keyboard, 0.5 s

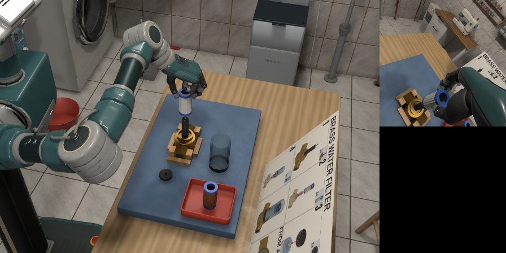R 0 819 951, 0 100 1, 98 0 19, 28, tips 16 25 124, 24 67 125, 7 69 125, -10 43 56, -22 41 51. Camera 1061, 1 70 71, 100 -1 0

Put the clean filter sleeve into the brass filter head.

> f24 s1 x15 thumb 0 -1 0
